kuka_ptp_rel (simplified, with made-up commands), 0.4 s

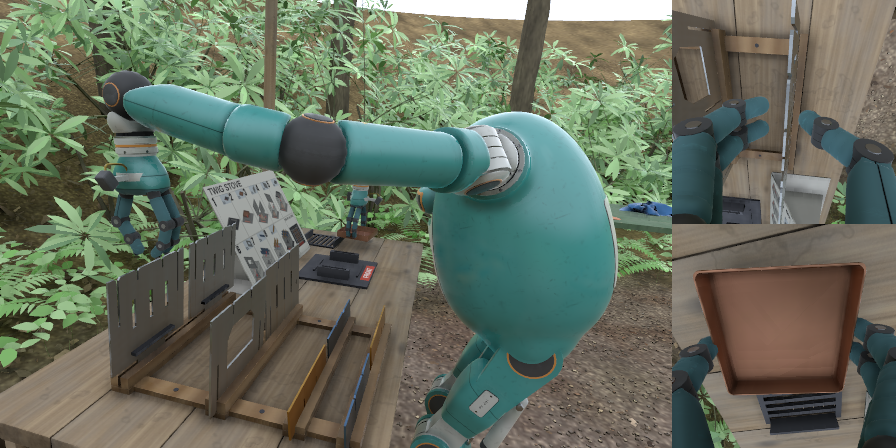R joints 75 76 -68 102 85 -76 -49, 473 -325 65, -1 -1 -100, -4 100 -1, 112, tips 0 -66 146, 12 63 147, -12 63 147. L joints 77 80 -43 60 -94 106 8, 506 545 227, -8 -1 -100, 98 17 -8, 26, tips 0 22 146, 12 -21 146, -12 -21 146. Torso joints 448. Base. Camera -19 989 448, 39 -88 -25, -91 -42 6

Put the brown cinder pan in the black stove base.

R: PTP_REL {A1 4.48, A2 -4.19, A3 -0.07, A4 8.37, A5 -0.65, A6 -4.36, A7 35.96}
R: GRIP(96.9)
L: PTP_REL {A1 -0.07, A2 -0.17, A3 -0.09, A4 -0.15, A5 -0.07, A6 -0.07, A7 -0.04}
L: GRIP(25.8)
